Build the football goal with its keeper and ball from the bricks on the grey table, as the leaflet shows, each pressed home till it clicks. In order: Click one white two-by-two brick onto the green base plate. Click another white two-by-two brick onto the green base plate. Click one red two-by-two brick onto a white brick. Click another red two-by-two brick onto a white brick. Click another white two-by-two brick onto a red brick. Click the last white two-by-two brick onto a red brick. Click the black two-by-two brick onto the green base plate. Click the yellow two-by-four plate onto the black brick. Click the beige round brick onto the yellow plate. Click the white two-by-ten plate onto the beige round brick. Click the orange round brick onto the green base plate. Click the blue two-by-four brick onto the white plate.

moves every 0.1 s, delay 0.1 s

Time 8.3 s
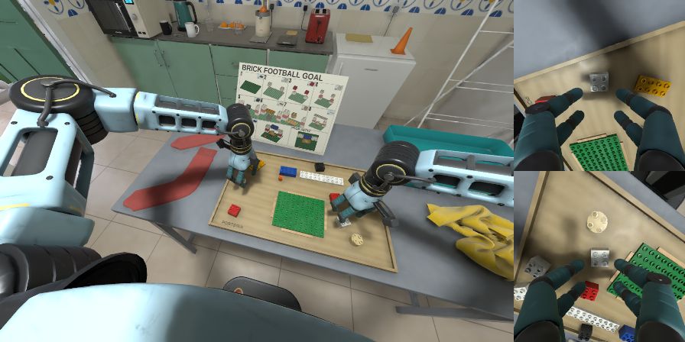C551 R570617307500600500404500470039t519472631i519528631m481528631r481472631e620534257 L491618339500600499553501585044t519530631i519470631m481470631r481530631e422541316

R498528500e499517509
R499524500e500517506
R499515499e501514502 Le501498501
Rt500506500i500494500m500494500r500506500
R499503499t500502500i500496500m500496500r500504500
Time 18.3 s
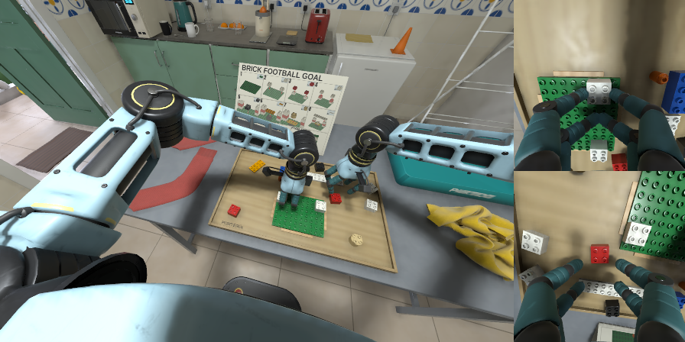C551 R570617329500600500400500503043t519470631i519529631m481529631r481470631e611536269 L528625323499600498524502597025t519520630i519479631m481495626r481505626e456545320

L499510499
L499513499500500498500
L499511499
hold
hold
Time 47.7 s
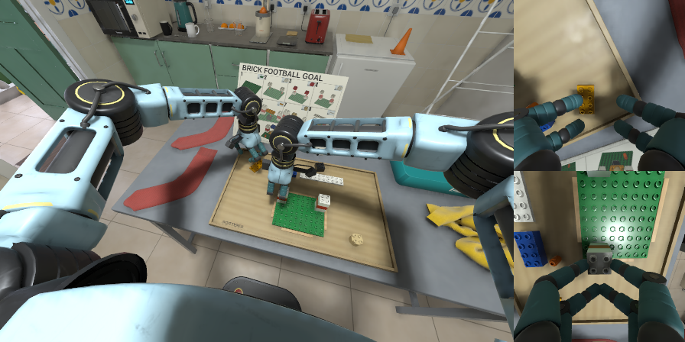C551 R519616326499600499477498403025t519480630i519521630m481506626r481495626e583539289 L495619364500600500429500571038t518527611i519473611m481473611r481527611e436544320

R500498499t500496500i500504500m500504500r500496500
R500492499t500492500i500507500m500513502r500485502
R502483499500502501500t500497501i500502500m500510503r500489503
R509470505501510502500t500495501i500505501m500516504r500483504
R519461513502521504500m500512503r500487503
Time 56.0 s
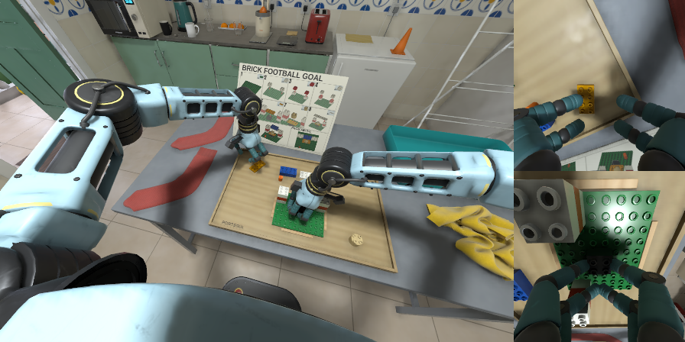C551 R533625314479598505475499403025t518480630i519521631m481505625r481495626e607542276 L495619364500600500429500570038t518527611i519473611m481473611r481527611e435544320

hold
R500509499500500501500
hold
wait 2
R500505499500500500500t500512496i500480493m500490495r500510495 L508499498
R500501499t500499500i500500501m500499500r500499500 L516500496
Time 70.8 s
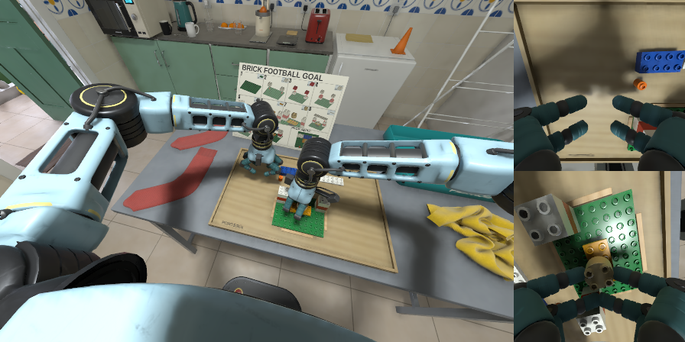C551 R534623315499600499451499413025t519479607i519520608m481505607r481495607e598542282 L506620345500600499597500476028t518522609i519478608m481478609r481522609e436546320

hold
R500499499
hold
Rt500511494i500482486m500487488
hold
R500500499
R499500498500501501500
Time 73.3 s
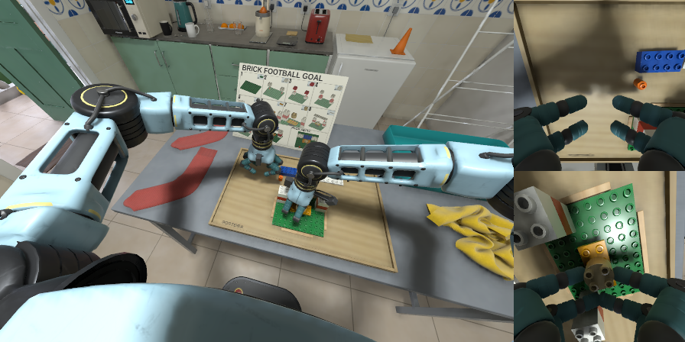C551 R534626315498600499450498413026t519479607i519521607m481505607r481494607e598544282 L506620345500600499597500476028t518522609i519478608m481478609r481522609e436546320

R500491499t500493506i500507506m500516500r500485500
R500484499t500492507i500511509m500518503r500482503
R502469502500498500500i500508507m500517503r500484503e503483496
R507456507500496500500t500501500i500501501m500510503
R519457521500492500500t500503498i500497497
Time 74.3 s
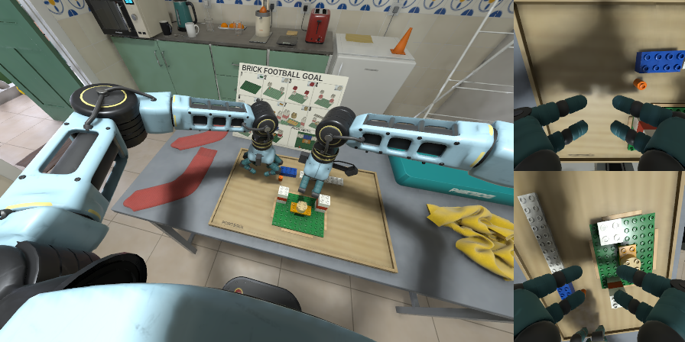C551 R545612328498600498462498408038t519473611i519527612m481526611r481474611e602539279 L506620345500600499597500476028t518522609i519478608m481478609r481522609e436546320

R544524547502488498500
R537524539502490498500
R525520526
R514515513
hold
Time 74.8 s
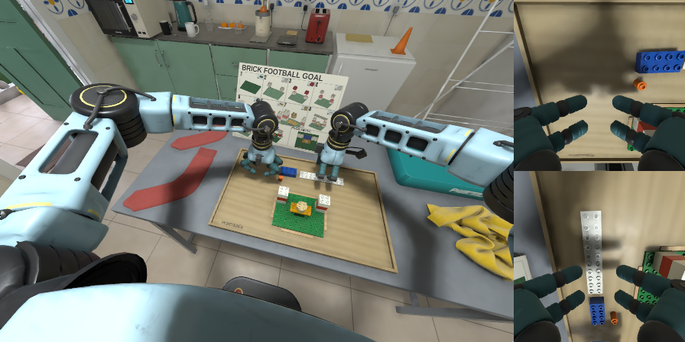C551 R562620346499600499476498403038t519473611i519527611m481527611r481473611e599546281 L506620345500600499597500476028t518522609i519478608m481478609r481522609e436546320

R501504500
hold
hold
hold
R500514498
R501526497
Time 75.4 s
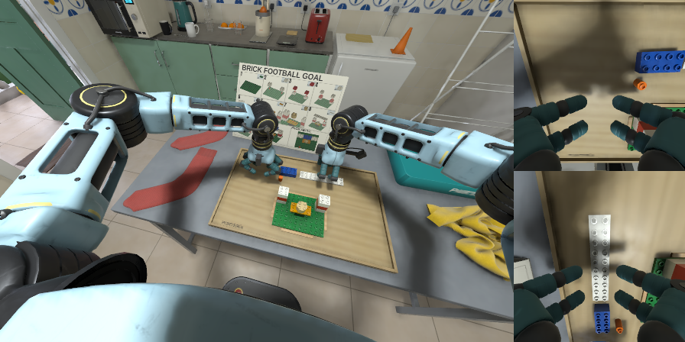C551 R563623347500600500477500403038t519473611i519527611m481527611r481473611e598548282 L506620345500600499597500476028t518522609i519478608m481478609r481522609e436546320

R501532497
R501528498
R500518499
R500510498t500503498i500497498m500497498r500503498
R500504499
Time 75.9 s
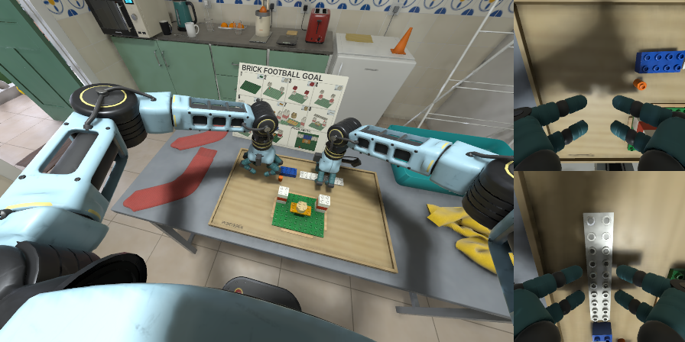C551 R563633347500600499477499403038t519473611i519527611m481527611r481473611e597553282 L506620345500600499597500476028t518522609i519478608m481478609r481522609e436546320

R500502499t500503498i500497498m500497498
Rt500504499i500497499m500497499r500503499
R499501499t500505500i500496500m500496500r500504500
Rt500505500i500495500m500495500r500505500
R500499498t500505500i500495500m500495500r500505500
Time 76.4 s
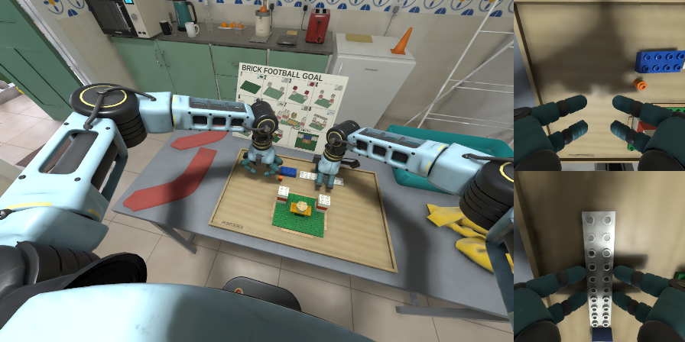C551 R563634347500600500477500403028t519478609i519523609m481523609r481477609e597553283 L506620345500600499597500476028t518522609i519478608m481478609r481522609e436546320

R500499498t500499500i500497500m500499500r500505500
Rt500501499i500498499m500498499r500502499
Rt500502498i500496497m500496497r500503497
Rr500503497
R500500499
Rt500503499i500496498m500496498r500504498
R500497499
R500491499t500504499i500495498m500495498r500505498
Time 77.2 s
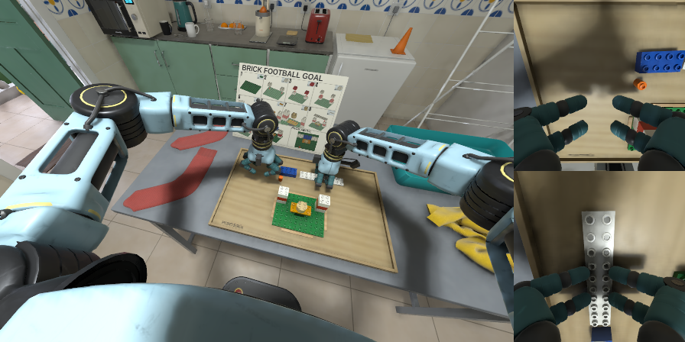C551 R563634347500600500477500403020t519482608i519518608m481518608r481482608e597553283 L506620345500600499597500476028t518522609i519478608m481478609r481522609e436546320

R495479494t500504498i500494497m500494497r500506497
R487463486
R476454473e512471491
R466454461500501500500e511470491
R458459452e509472491
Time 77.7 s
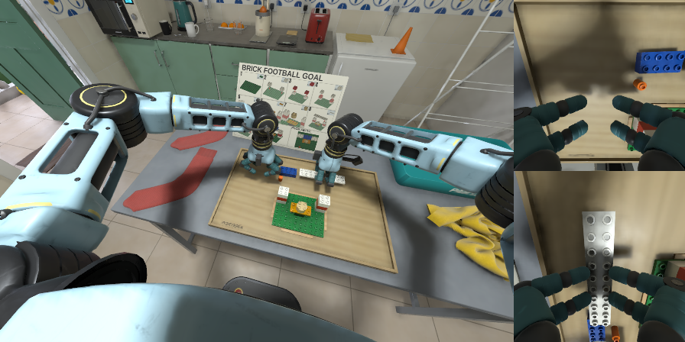C551 R560625343500600500477500403020t519482608i519518608m481519608r481482608e600548281 L506620345500600499597500476028t518522609i519478608m481478609r481522609e436546320

R453465447e504476494
R454475448499501501500
R460489455
R471501466
R483507480
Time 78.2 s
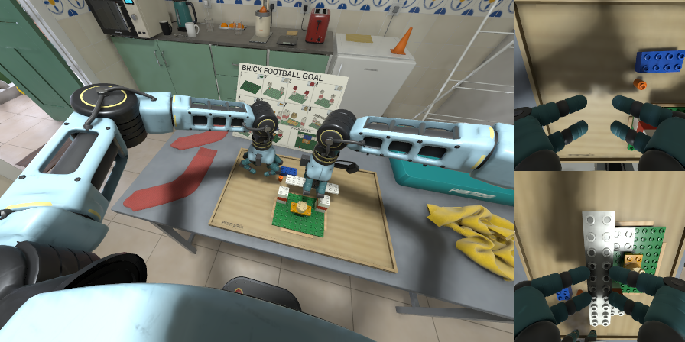C551 R544612325500600501476501403020t519482608i519518608m481519608r481482608e602538278 L506620345500600499597500476028t518522609i519478608m481478609r481522609e436546320

R492507490499500500500
R497506496
R499504498
hold
hold
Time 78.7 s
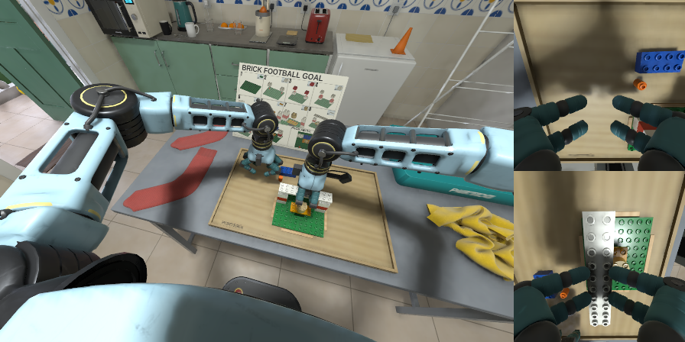C551 R539615320500600500475500403020t519482608i519518608m481519608r481482608e601539279 L506620345500600499597500476028t518522609i519478608m481478609r481522609e436546320

hold
R500501499
hold
R500501499
hold
hold
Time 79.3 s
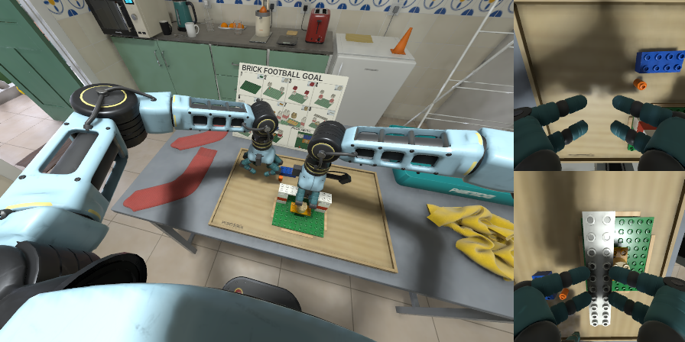C551 R539616320500600500475500403020t519482608i519518608m481519608r481482608e601540279 L506620345500600499597500476028t518522609i519478608m481478609r481522609e436546320

R500501499
R500502499
R500503499
R500504499
R500506499
R500507499
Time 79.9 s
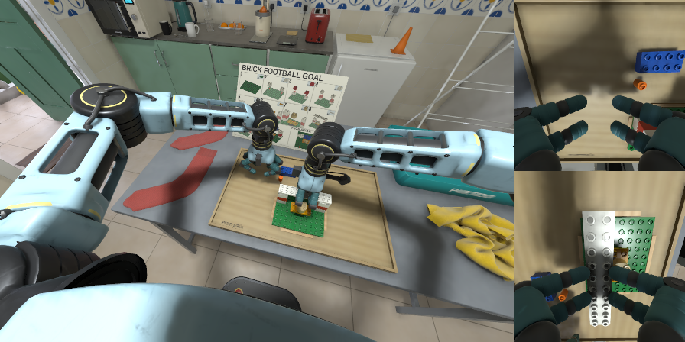C551 R539617320500600500475500403020t519482608i519518608m481519608r481482608e601540280 L506620345500600499597500476028t518522609i519478608m481478609r481522609e436546320

R500509499
R500511499
R500514500
R500515500
R500514500
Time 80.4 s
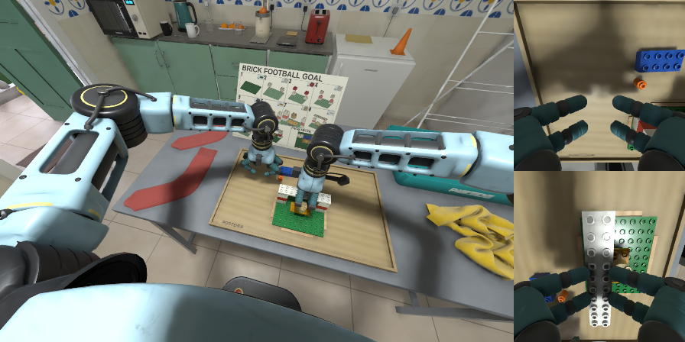C551 R540618321500600501475501403020t519482608i519518608m481518607r481482607e601541280 L506620346500600499597500476028t518522609i519478608m481478609r481522609e436546321

hold
hold
R500507499t500503500i500496499m500496499r500504499
R500502499t500501500i500499500m500499500r500501500
R500499499t500499500i500501500m500501500r500499500
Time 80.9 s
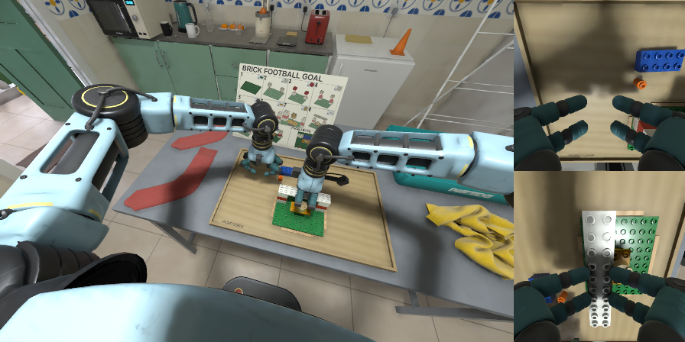C551 R540618321500600501476501403020t519482607i519519607m481519607r481482607e601541281 L506620346500600499597500476028t518522609i519478608m481478609r481522609e437546321

R500496499t500496500i500503500m500503500r500496500
R500490499t500495501i500504501m500504501r500495501
R502483501t500497501i500502501m500502501r500497501
R513475510t500494504i500506504m500506504r500494504
R526472522500499500500i500505504m500505504 L503499498501499500500
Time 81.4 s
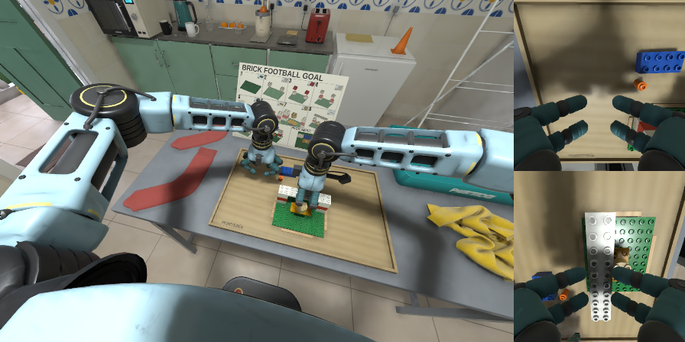C551 R540615320500600500476500403028t519478608i519522607m481522607r481478608e601540279 L506620345500600499597500476028t518522609i519478608m481478609r481522609e436546320

R541482536500498500500r500495503 L518499494500493500500
R552496545500497500500t500498501i500503502m500503502r500497502 L535499490500486500500
R557511550500497500500 L548504486500480500500
R557520548500497500500 L550509485500479500500
R544525537 L537511488500484500500
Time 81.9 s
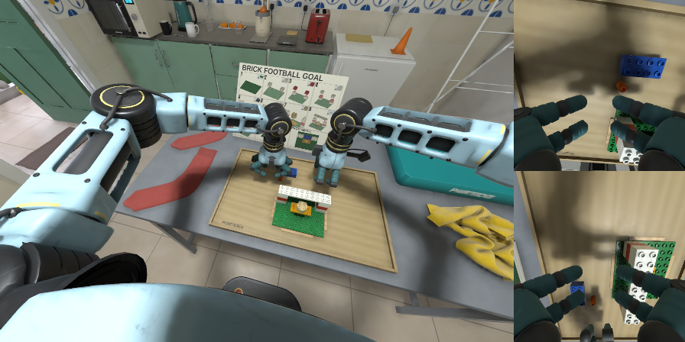C551 R557611336499600499478499402038t519473611i519527611m481527611r481473612e604540277 L516620343500600499600500490028t518522609i519478608m481478609r481522609e443547321

R529526523501498499500 L520510493
R513520511 L507506497501496499500
hold
R500505500
R500501499
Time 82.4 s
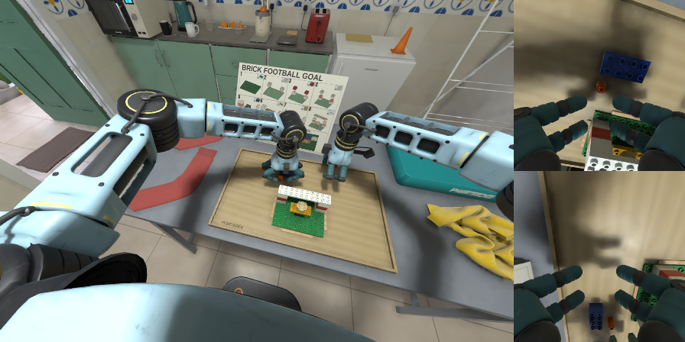C551 R566619344500600499481499402038t519473611i519527612m481527612r481473612e602546279 L524623340500600500600500502028t518522609i519478608m481478609r481522609e452549321

hold
hold
L500512499
L500524499500501500500
L500529499
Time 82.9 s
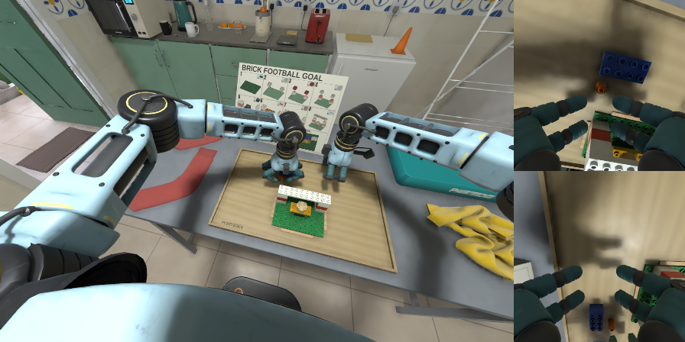C551 R566619344500600500481500402038t519473611i519527612m481527612r481473612e602546279 L524625341500600500600500502028t518522609i519478608m481478609r481522609e452549321

L500525499
L500516499
L500509499t500495500i500504500m500505500r500495500
hold
Li500504500
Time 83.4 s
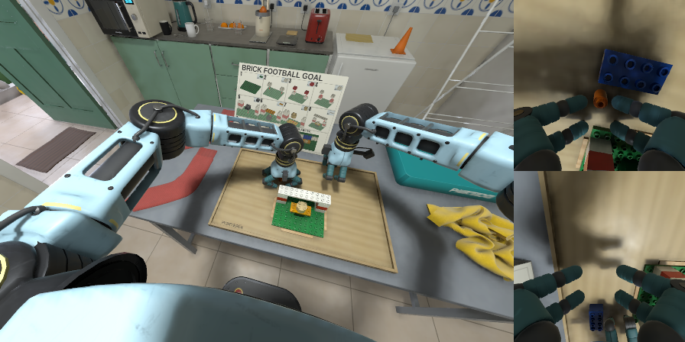C551 R566619344500600500480500402038t519473611i519527612m481527612r481473612e602546279 L524633340500600499600500501024t518520609i519480609m481480609r481520609e454554320

Lt500495500i500504500m500505500r500495500
Li500504501m500505501r500495501
L499498499t500495501i500504501
Lt500495500i500504500m500505500r500495500
Lt500501500i500499500m500505500r500495500
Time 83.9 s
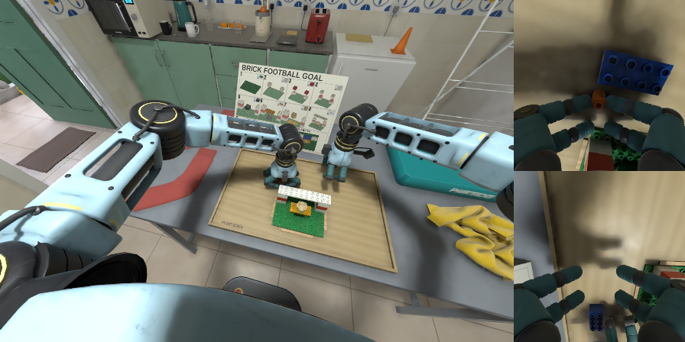C551 R566619344500600500480500402038t519473611i519527612m481527612r481473612e602546279 L524633341500600500600500501013t518514609i519485610m481487609r481513609e454554320

Lm500505500r500495500
Lm500505500r500495500
Lm500505500r500495500
Lt500497499i500504498m500503498r500497498
Lt500493495i500511493m500508493r500492493
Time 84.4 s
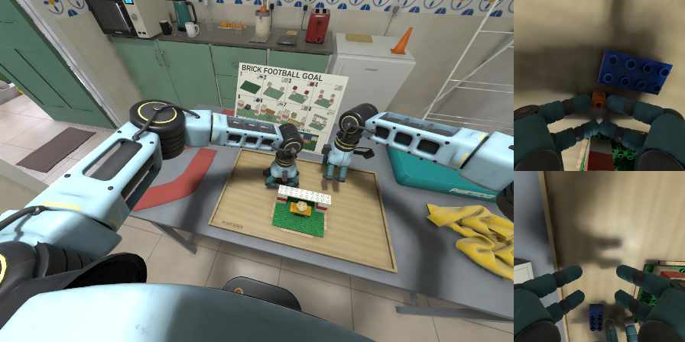C551 R566619344500600500480500402038t519473611i519527612m481527612r481473612e602546279 L524633341500600500600500501015t518515609i519484609m481493609r481507609e454554320

Lt500508500i500494500m500485500r500515500
Lt500511501i500491501
Lt500512501i500489501
Lt500505500i500494500
Lt500499500i500499500
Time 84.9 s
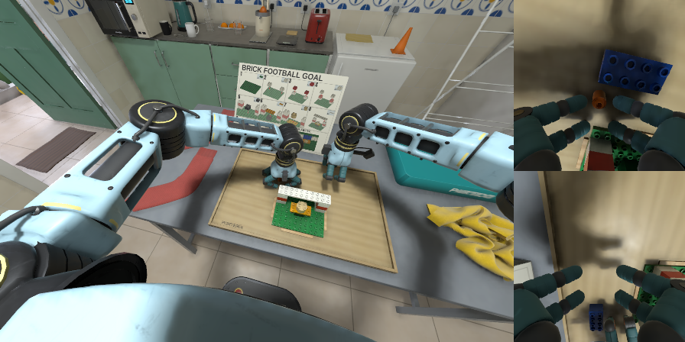C551 R566619344500600500480500402038t519473611i519527612m481527612r481473612e602546279 L524633341500600500600500501031t518524609i519477609m481480609r481520609e454554320

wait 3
L499499499
hold
L499498499
hold
L499494499
L499489499
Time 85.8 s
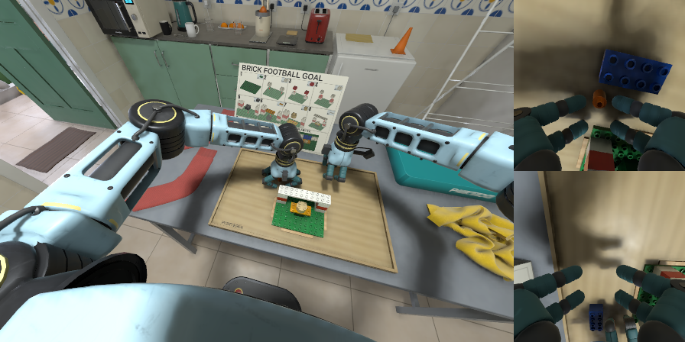C551 R566619344500600500480500402038t519473611i519527612m481527612r481473612e602546279 L524633341500600500600500501028t518522609i519478609m481478609r481522610e454554320

L499479499
L499470499e497483501
L499471498
L499482498
hold
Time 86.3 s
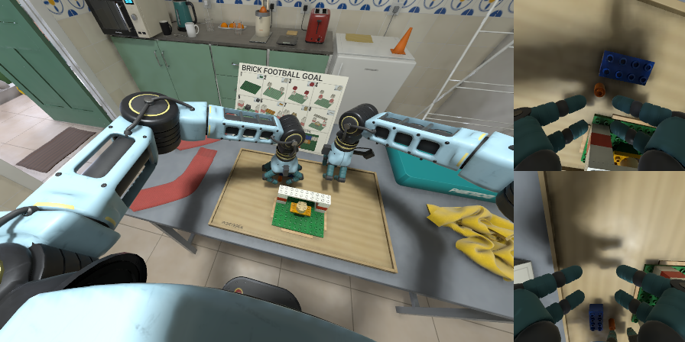C551 R566620344500600500480500402038t519473611i519527612m481527612r481473612e602546279 L524625340501600500600499501028t518522609i519478609m481478609r481522610e452550321

L499500499
hold
hold
hold
hold
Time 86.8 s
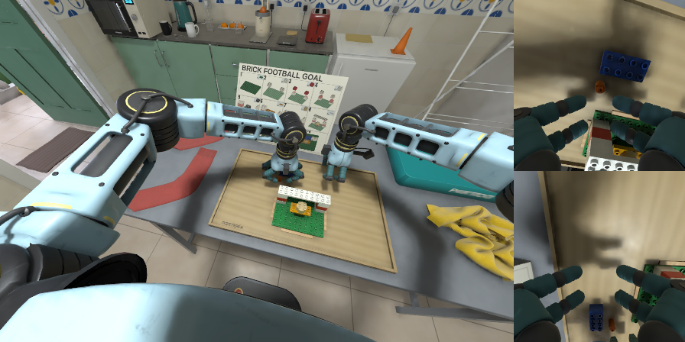C551 R566620344500600500480500402038t519473611i519527612m481527612r481473612e602546279 L524624340500600500600500501028t518522609i519478609m481478609r481522610e452549321

L500512500
L500524500501499500500
L500529500
L500524500
L500515500
L499508499500500500500t500495500i500505500m500505499r500495499
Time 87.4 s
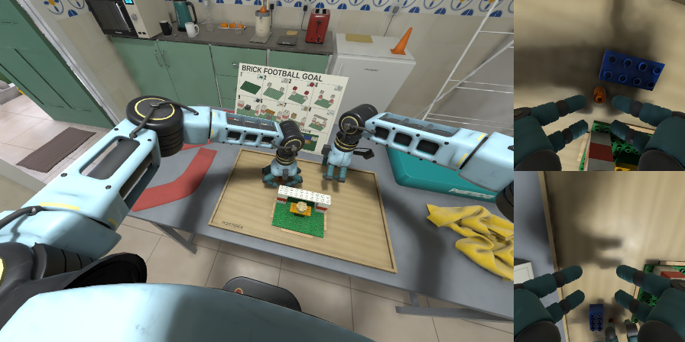C551 R566620344500600500480500402038t519473611i519527612m481527612r481473612e602546279 L524631341500600500600500502028t518522609i519478609m481478609r481522610e454553320

L499504499
L499502499t500495500i500505500m500505500r500495500
L499500499t500495500i500505500m500505500r500495500
Lt500495500i500505500m500505500r500495500
L499498499t500495500i500505500m500505500r500495500
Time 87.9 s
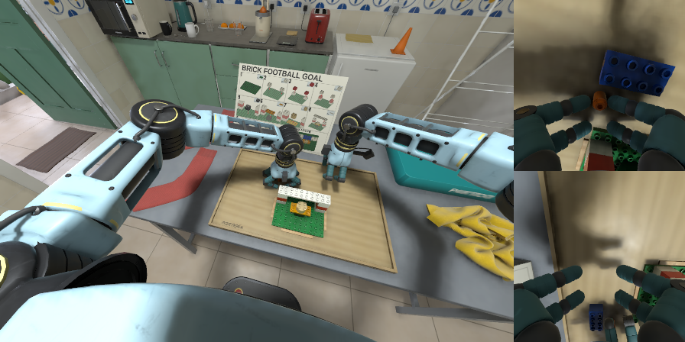C551 R566620344500600500480500402038t519473611i519527612m481527612r481473612e602546279 L524634341500600500600500502017t518516609i519483609m481483609r481517609e454554320

Lt501500500i500500501m500505500r500495500
L500498499t500501500i500499500m500505500r500495500
Lm500505500r500495500
Lm500505500r500495500
Lm500505500r500495500
